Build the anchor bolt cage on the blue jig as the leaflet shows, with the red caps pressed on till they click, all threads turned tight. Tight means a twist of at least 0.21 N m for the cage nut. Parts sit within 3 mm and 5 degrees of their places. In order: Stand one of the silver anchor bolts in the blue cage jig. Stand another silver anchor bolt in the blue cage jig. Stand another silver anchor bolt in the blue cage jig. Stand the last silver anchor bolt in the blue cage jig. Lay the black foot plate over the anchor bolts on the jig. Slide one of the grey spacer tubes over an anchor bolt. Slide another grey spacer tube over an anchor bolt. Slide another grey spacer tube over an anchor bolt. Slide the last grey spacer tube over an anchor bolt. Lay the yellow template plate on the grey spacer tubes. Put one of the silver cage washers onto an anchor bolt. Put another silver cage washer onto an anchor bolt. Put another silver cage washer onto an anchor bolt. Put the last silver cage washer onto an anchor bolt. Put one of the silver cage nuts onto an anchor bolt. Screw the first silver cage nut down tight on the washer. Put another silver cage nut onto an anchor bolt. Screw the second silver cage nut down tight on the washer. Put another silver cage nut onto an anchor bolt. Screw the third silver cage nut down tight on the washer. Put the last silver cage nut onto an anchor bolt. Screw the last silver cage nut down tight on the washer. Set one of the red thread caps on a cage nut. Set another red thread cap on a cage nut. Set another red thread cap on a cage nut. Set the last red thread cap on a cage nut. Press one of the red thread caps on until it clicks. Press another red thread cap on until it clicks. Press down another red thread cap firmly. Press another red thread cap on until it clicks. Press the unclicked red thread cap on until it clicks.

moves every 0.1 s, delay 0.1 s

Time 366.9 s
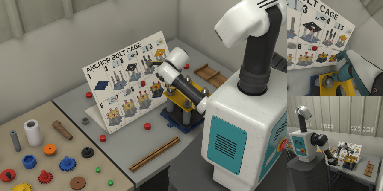C541 R521766583500600502493498600051t505527624i524592625m506593625r490540566l479539560e572745499

R502511481498496500500t509478500i500486501m500488500
R501511477498489500500t509483500
R501511473499483500500t508484500i500488500m500488500
R501510474500480500500t506483503m500495500
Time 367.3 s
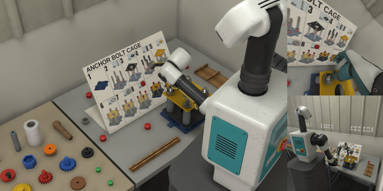C541 R522766580500600501484499599027t509539621i524580626m506582625r490540566l479539560e574746498

R500510478499479500500t505478505i500495500m500495500
R500510481499479500500t505476507i500499500m500499500
R500510483498474500500t505467508i500497500m501496500
R501510485498465499500t506461508
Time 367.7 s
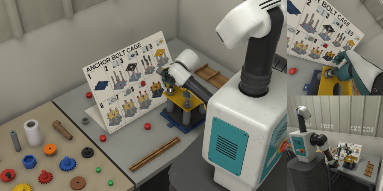C541 R521766576499600502453498588012t509549616i524575626m506577625r490540566l479539560e585746499

R502510487498458499500t507454508
R503511487499454499500t509449507m500499500
R504511488498453499500t512448505
R503510490498453500500t520456501
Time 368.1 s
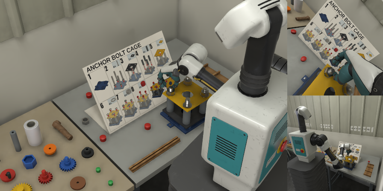C541 R521766575501600502416500554038t508521623i524573625m507574625r490540566l479539560e595742507

R500503498500454502500t506499501
R500499499500455501500t499521502
R500499499500464500500t495524501
R499498499500478500500t496515499
